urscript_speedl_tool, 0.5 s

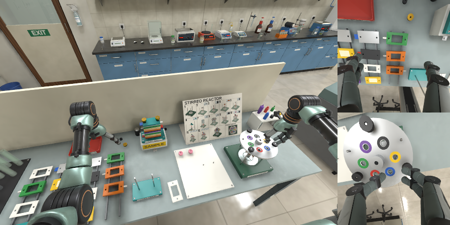R 521 571 418, 0 100 0, 100 0 8, 33, tips 0 -25 146, 12 24 147, -12 24 147. L -332 592 405, 0 100 0, 98 0 21, 126, tips 0 75 145, 12 -74 147, -12 -74 147. Base. Head -12 42. Camera 795, 0 67 74, 100 0 0

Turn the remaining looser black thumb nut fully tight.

speedl(in_tool([-0.006, -0.065, -0.004, -0.01, 0.00, -1.59]), a=5) # right
rq_move(190) # right
set_thumb([0.000, 0.000, 0.000]) # right
set_index([0.000, 0.000, 0.000]) # right
set_middle([0.000, 0.000, 0.000]) # right
speedl(in_tool([0.000, 0.000, 0.000, 0.00, 0.00, 0.00]), a=5) # left
rq_move(0) # left
set_thumb([0.000, 0.000, 0.000]) # left
set_index([0.000, 0.000, 0.000]) # left
set_middle([0.000, 0.000, 0.000]) # left
set_base([0.000, 0.000, 0.000])
set_head([0.00, 0.00])
